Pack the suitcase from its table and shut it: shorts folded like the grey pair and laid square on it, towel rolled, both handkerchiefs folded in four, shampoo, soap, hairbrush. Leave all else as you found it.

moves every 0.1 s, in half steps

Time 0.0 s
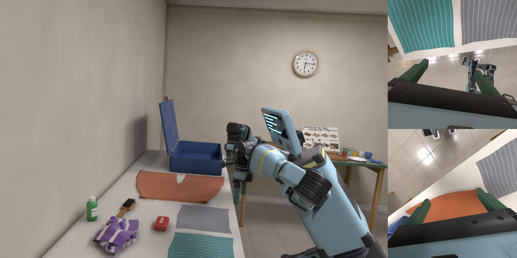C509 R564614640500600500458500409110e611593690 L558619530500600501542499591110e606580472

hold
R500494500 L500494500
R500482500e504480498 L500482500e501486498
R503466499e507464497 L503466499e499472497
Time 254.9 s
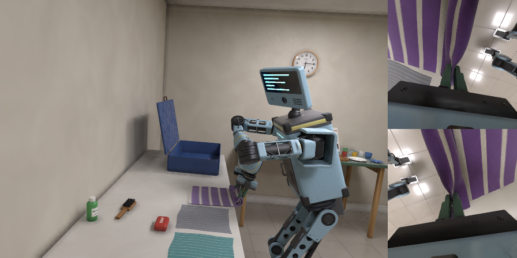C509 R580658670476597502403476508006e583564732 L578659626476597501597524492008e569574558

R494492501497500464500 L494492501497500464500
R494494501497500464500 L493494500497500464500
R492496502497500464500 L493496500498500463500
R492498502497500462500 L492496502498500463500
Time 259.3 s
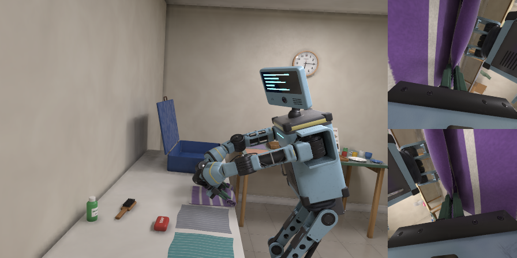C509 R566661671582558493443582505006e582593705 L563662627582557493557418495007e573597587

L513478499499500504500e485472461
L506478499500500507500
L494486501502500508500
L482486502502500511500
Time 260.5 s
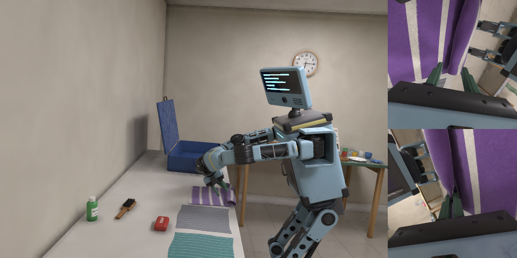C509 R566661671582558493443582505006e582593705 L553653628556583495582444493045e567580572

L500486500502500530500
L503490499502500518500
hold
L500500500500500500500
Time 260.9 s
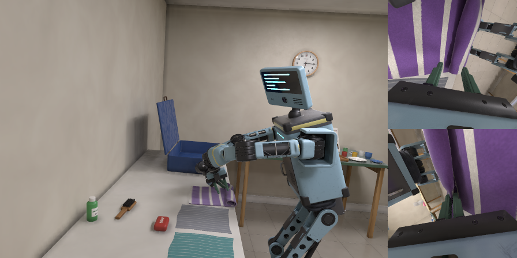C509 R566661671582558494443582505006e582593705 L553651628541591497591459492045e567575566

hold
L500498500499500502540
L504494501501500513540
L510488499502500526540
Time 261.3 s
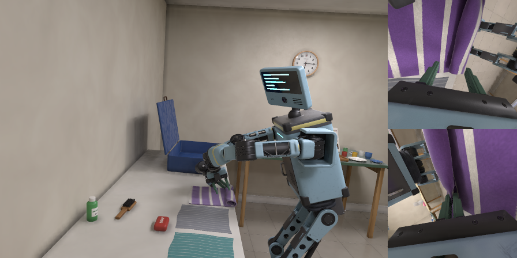C509 R566661671582557494443582505006e582593705 L554650628537593497593463492069e567574565

L514488497502500533531
L518492498502500533500e505460472
L523498498502500533500
L528500497502500533500
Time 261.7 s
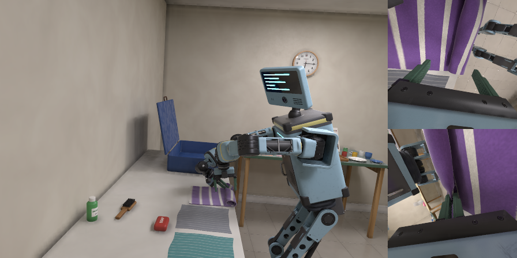C509 R566661671582558494443582505006e582593705 L557648628516599498598484492100e568565558

L537502496501500534500
L541504496503498536500
L538506497504500534500
L533506498501500534500
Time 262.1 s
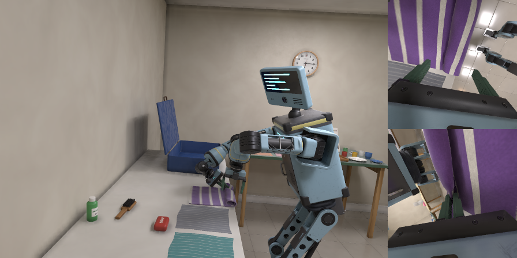C509 R566661671582558494443582505006e582593705 L566649627486599501599514492100e569562556

L526508498501500534500
L520512499502500533500e493510524
L517518497502500533500e493520529
L514520497502500533500e494532534
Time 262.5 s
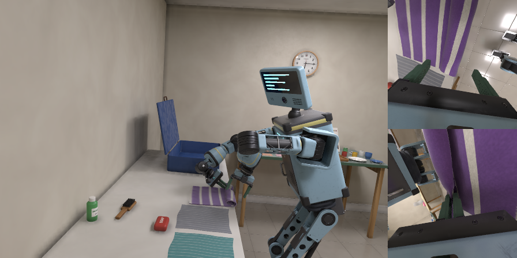C509 R566661671582558494443582505006e582593705 L571652626462592503592539492100e568564561

L510520499502500533500e494538537
L507524500502500533500e495546540
L500526500501500534500e498550542
L497526501501500534500e503552543
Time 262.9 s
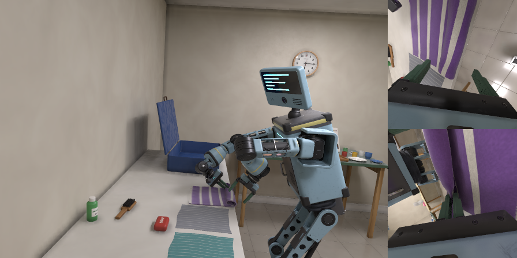C509 R566661671582558494443582505006e582593705 L572657626440580505579560493100e567574570

L496526499502500533500e504550541
L493528500503500531500
L489526502503500528500
L487522501502500523500e510544514
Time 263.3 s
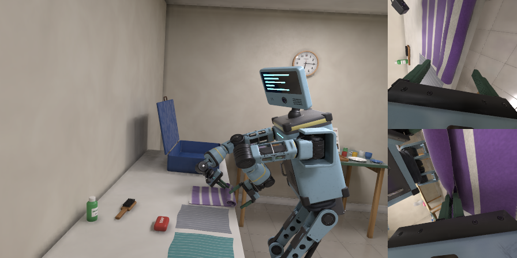C509 R566661671582558494443582505006e582593705 L571662627423563507563577495100e568584578

L491514499499500512500e507528500
L497504498499500504500
L500500500
hold
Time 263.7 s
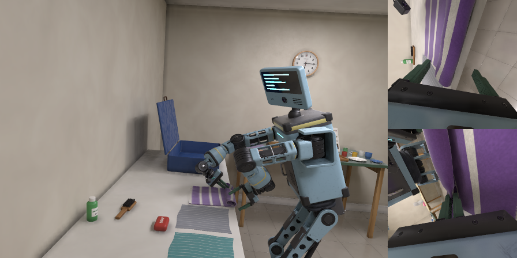C509 R566661671582558494443582505006e582593705 L570664627419559507558581495100e569588578

L500500500500500500460
L497498501500500500460e500502493
L494494501500500500460e501504484
L493492500500500500460e501504481
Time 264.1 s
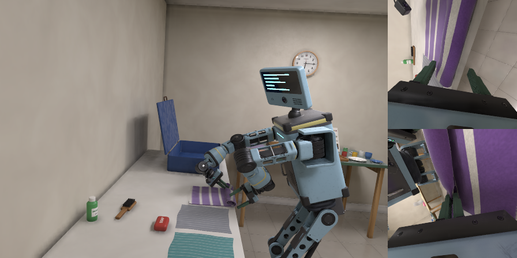C509 R566661671582558494443582505006e582593705 L569664627419559507558581495069e569589576

L494492498500500500460e502504482
L496494499500500500460
L494492501500500500460
hold
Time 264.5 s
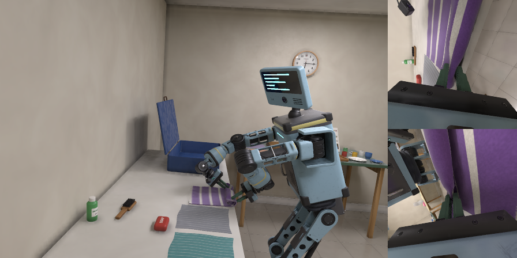C509 R566661671582558494443582505006e582593705 L568662627419559507558581495013e569589574

hold
hold
R507490500499500502539
R513480499499500504500
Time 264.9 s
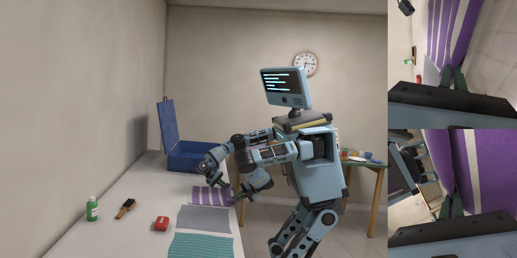C509 R567660671581558494442582504010e582592707 L568662627419559507559581495009e569588573

R504480501501502506500
R493484500502502508500
R483486501501500510500
R474490502501500513500
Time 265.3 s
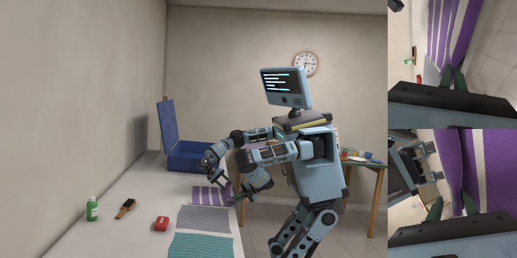C509 R566656671577563494437578505045e581587712 L568662627419559507558581495009e569588573

R471492504502500516500
R469492503502500518500
R469490503502500523500
R470486502501500527500
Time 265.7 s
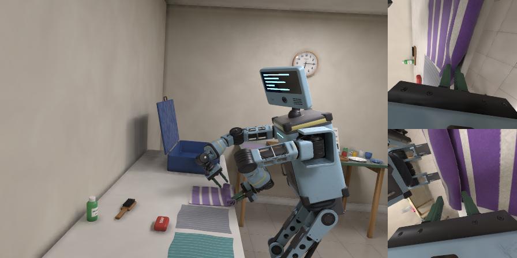C509 R560655671570571494429570506045e580582714 L568662627419559507559581495009e569588573

R474484502502500533500
R482486502504500534500e500444539
R492484502502500533500
R500484500502500530500
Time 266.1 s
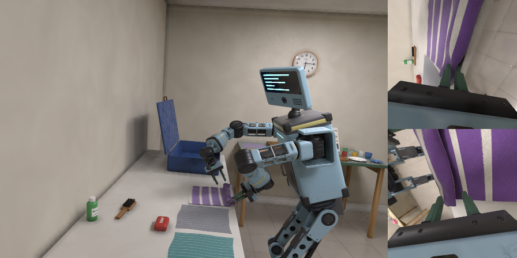C509 R556651672548588496413548507045e580571722 L568662627419559507559581495009e569589573

R503488499502500518500
R503498499501500506500
hold
hold
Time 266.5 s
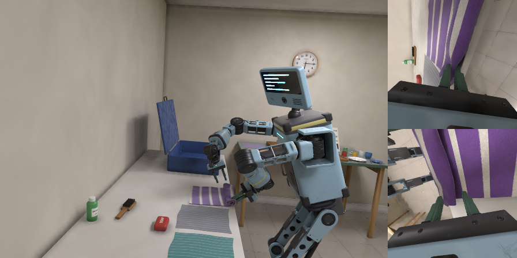C509 R556650672540591497409541508045e581567725 L568662627419559507559581495009e569589573

R504492501501500513540
R510486499501500527540
R513486499502500533540
R517492497502500533540
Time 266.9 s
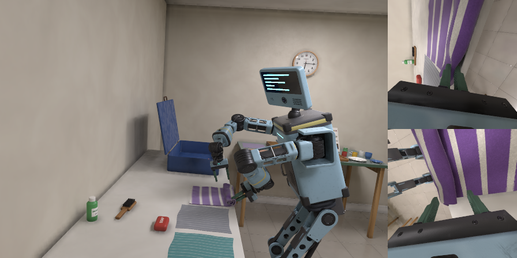C509 R558648672525597498404525508075e583560730 L568662627419559507558581495009e569589573

R522496496502500533500
R529500496504500534500
R538502497504498534500
R541504496502498533500e508482510
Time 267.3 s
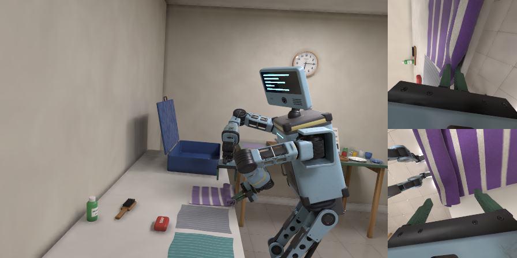C509 R564648671499600501400499508100e585551732 L568662627419559507558581495009e569589573

R539504495502500533500e504496505
R534506496503502536500e497498493
R527510496503500536500e492504483
R521512497504500534500e488518478
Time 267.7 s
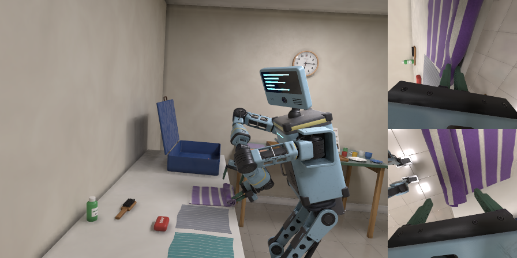C509 R572650671474596502404474508100e584551731 L568662627419559507559581495009e569589574

R517514497503500536500e486528474
R513522499502500533500e484542470
R509522497502500533500e483548467
R507522497502500533500e486554464
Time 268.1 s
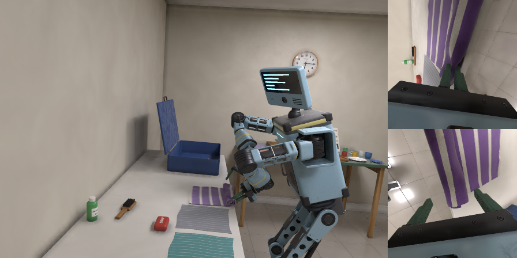C509 R575654670450587504414450507100e581559725 L568662627419559507559581495009e569589573

R503522499503500531500e488552463
R499526502503500528500e490554464
R493526500503500528500e493554467
R490524501501500527500e498552467
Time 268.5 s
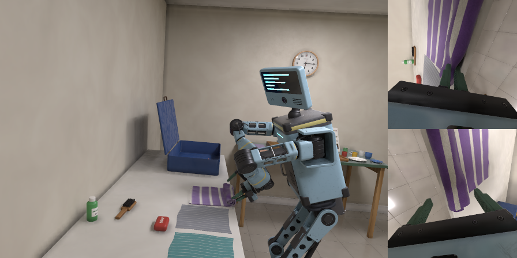C509 R574659670432573506427432506100e579571718 L568662627419559507559581495009e569589573

R487520501502500526500e498542470
R486518503503500521500e498532467
R490510501501500513500e498514477
hold
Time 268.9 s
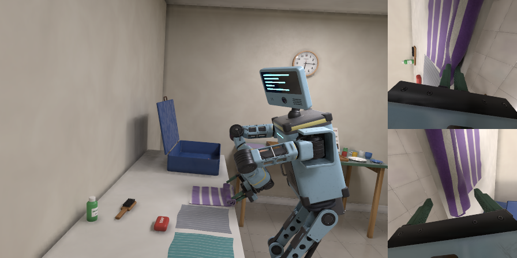C509 R572662670422562506438421505100e579578712 L568662627419559507559581495009e569589573

hold
hold
hold
hold
R497498501500500500460
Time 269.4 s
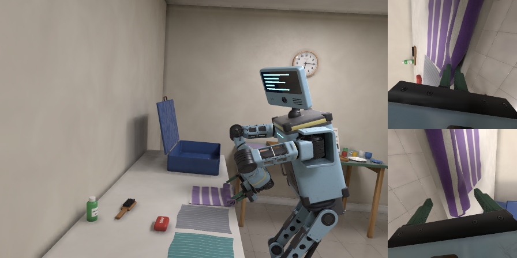C509 R572662670422562506438421505100e579577712 L568662627419559507559581495009e569589573

R494498501500500500460
R494496501500500500460
R496496499500500500460
R496496499500500500460
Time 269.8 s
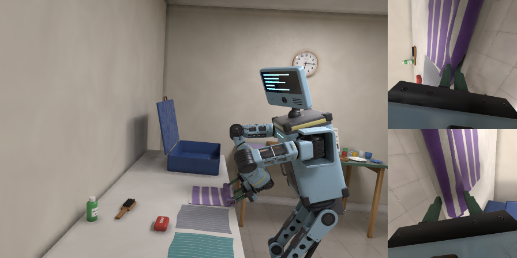C509 R571662670422562506438421505046e579576712 L568662627419559507559581495009e569589573

R494496501500500500460
R497496501500500500461
hold
hold
